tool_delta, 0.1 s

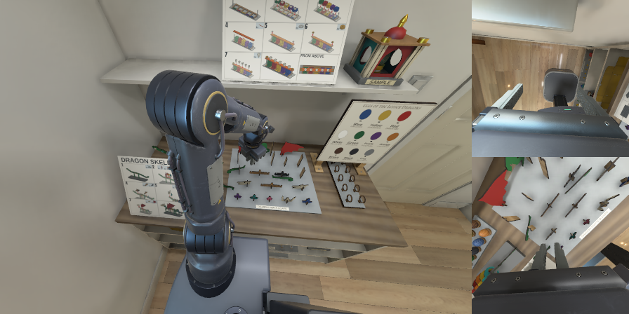R 64 541 442, 1 100 10, 64 7 -76, 16. L -450 438 -222, 0 100 0, 7 0 100, 110. Base. Head -86 49. Camera 761, 0 76 65, 100 0 0

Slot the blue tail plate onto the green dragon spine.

R514522500499500505500 L500500500 B500500500 E500500
